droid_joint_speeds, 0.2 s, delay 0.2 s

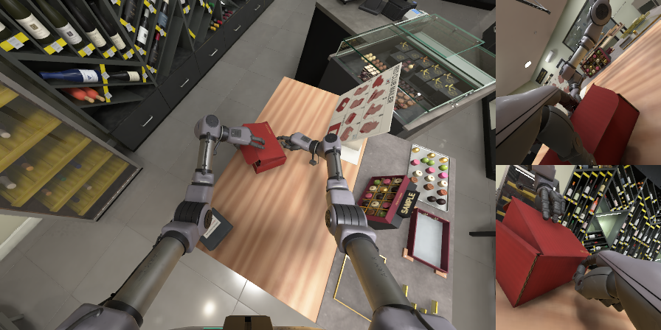R joints 37 11 48 75 -64 -69, 650 -189 898, 16 49 -85, 63 61 47, 0, tips 33 78 95, 26 109 122, 5 40 64, -11 38 59, -27 36 54. L joints 39 -10 65 52 -89 -87, 604 -11 983, 17 -41 -90, 12 91 -39, 96, tips 16 16 121, 26 -106 124, 5 -107 125, -11 -40 66, -27 -38 60. Torso joints 549. Base. Head 0 66. Camera 219 0 1639, 41 0 -91, 0 -100 0

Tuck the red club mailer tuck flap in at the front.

[0.00, 0.00, 0.00, 0.00, 0.00, 0.00, 1.00, 0.000, 0.000, 0.000, 0.000, 0.000, 0.000, 0.000, 0.000, 0.000, 0.000, 0.000, 0.000, 0.000, 0.000, 0.000, 0.11, -0.06, -0.19, -0.05, 0.06, -0.04, 0.05, -0.003, 0.014, -0.003, 0.000, 0.000, 0.000, 0.000, 0.000, 0.000, 0.000, 0.000, 0.000, 0.000, 0.000, 0.000, 0.000, 0.000, 0.000, 0.00, 0.00, 0.00]
